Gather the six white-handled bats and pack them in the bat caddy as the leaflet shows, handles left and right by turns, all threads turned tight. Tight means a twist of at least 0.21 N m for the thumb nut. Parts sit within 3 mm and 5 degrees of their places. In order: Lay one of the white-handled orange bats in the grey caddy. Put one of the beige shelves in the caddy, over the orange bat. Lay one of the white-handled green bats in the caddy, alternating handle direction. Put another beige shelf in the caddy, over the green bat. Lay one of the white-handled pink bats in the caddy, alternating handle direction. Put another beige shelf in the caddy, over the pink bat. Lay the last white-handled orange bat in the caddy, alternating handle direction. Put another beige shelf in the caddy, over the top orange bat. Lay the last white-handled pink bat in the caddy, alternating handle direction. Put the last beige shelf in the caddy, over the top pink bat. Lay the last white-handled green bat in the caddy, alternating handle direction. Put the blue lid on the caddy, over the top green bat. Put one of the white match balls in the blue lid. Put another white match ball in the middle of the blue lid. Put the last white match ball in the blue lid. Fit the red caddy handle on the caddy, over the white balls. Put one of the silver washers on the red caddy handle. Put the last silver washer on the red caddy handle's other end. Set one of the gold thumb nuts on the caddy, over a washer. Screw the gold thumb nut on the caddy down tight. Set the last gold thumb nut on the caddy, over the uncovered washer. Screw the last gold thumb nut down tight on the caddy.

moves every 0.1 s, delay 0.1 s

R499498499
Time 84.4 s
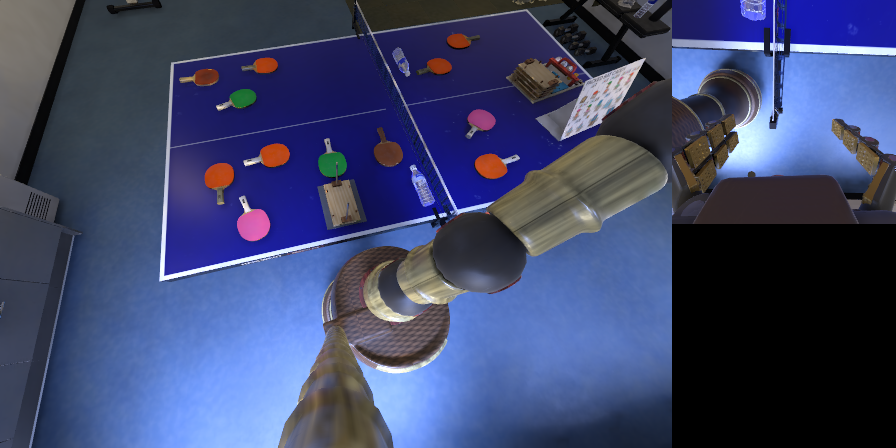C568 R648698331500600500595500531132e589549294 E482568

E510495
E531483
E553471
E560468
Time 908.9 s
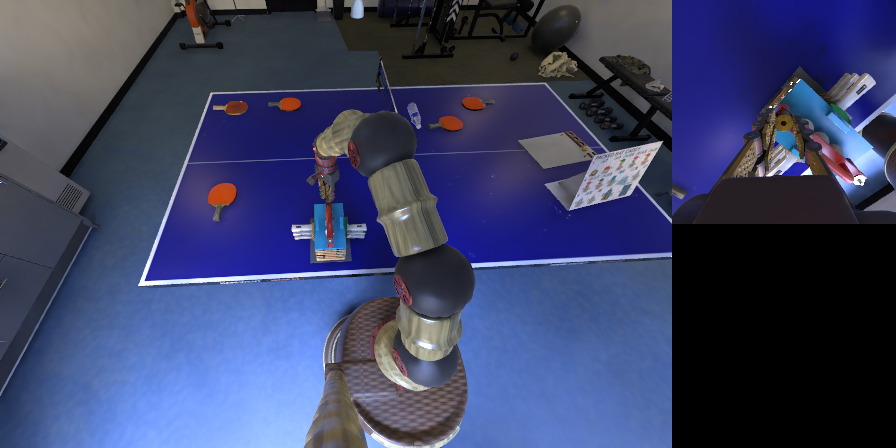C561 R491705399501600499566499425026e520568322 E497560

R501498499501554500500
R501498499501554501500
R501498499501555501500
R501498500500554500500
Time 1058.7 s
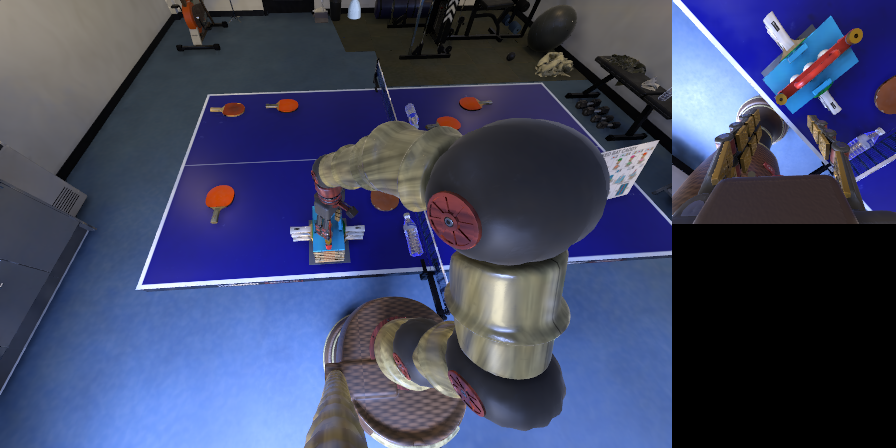C560 R497674346500600501556499583077e535537274 E497560

R546478493
R547481493
R547482493
R543484493
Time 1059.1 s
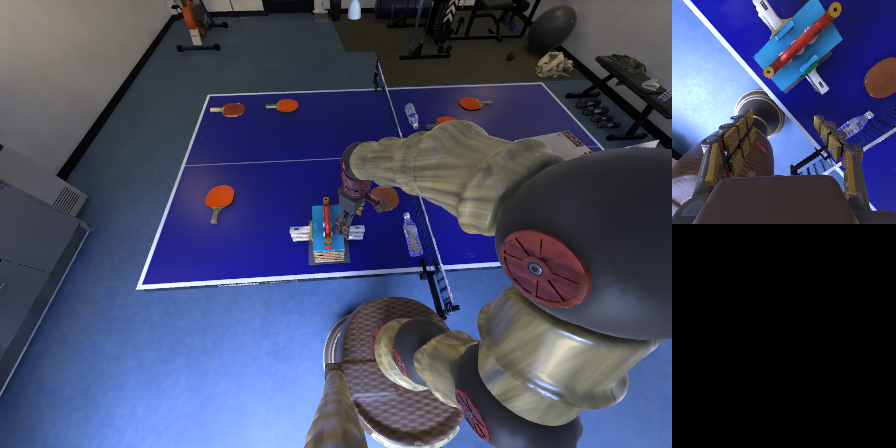C560 R515664344500600500556500583091e543534263 E497560

R536486494
R526490495
R517493497
R509497499
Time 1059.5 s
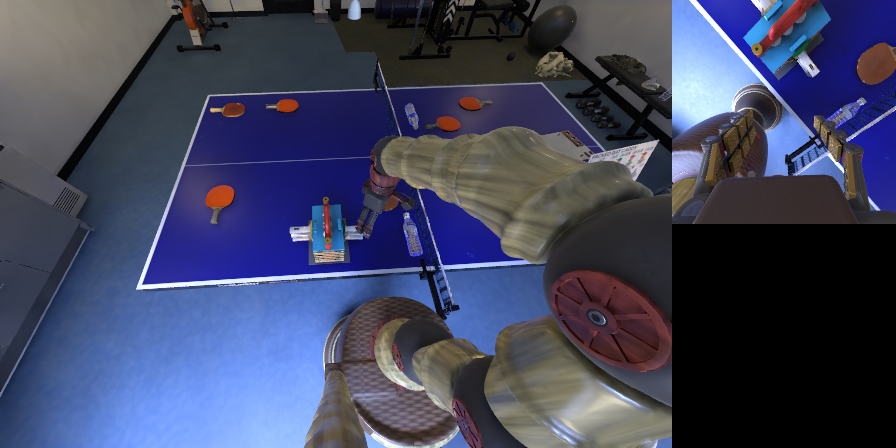C560 R530659342500600500556500583091e546533255 E497560

R504498499
hold
hold
hold
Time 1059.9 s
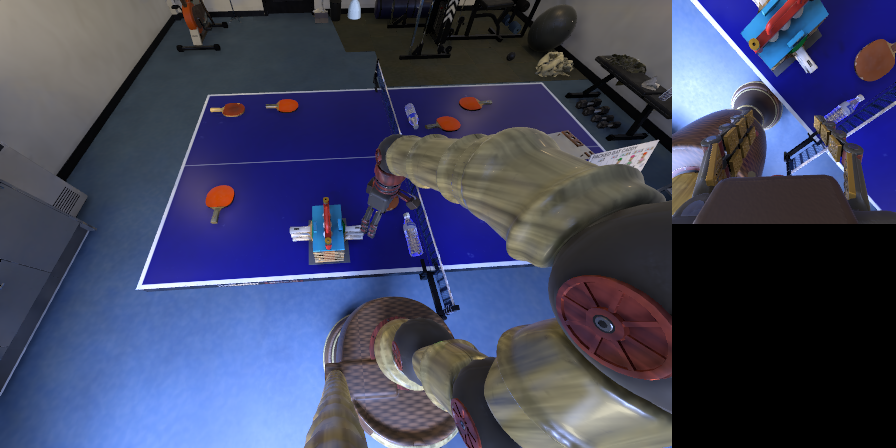C560 R532658342500600500556500583091e546533254 E497560

hold
R502499499
hold
hold
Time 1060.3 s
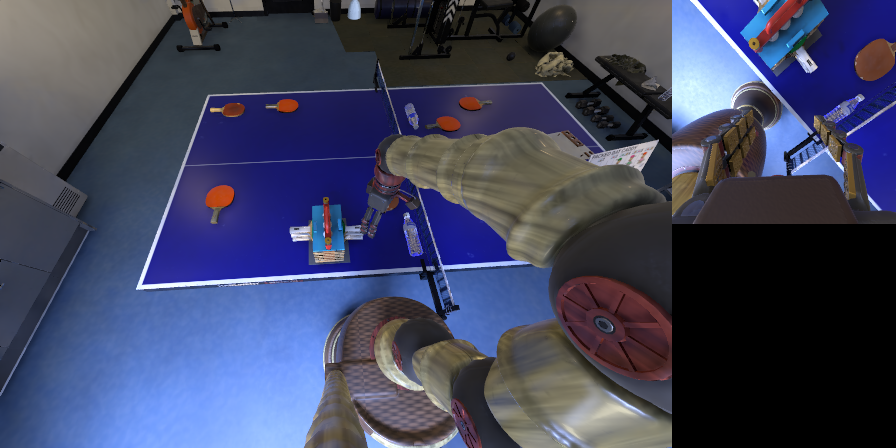C560 R532658342501600500556500583091e546533254 E497560

hold
hold
hold
hold
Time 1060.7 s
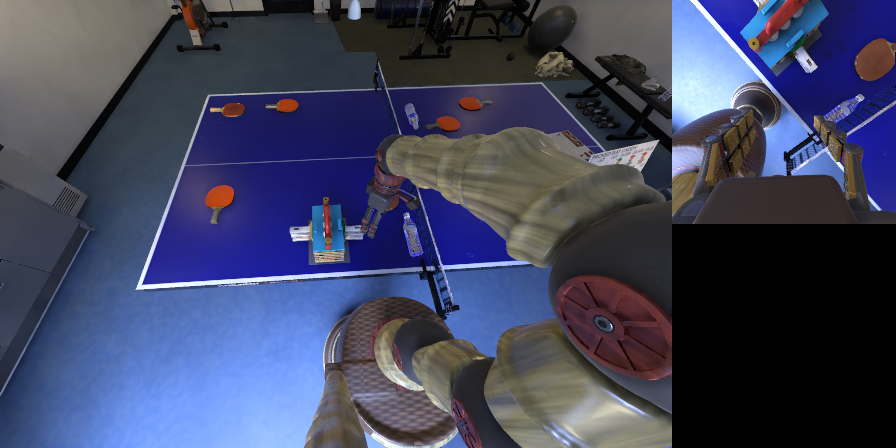C560 R532658342501600500556500583091e546533254 E497560

done
